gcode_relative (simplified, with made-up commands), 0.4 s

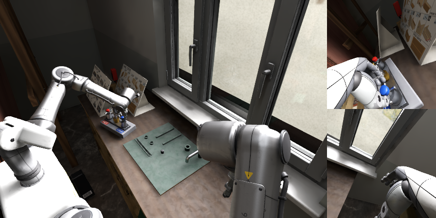R 454 -481 1224, 0 1 -100, 88 -48 0, 104, tips 9 -10 133, 25 112 135, 7 113 135, -11 113 131. L 603 405 915, 0 0 -100, 15 -99 0, 34, tips 14 -26 134, 25 -76 135, 7 -76 135, -11 -43 71. Base. Camera 101 -566 1690, 55 61 -57, 71 -70 -5

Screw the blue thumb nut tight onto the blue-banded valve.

T1 G91 G1 X0.5 Y-0.1 Z-0.2
T2 G91 G1 X-0.2 Y0.1 Z-0.8 A0.1 B0.1 C-1.0 S24.0
T2 M100 (thumb) 1.1 -5.9 0.0
T2 M100 (index) 0.1 5.2 0.1
T2 M100 (middle) 0.0 6.1 0.4
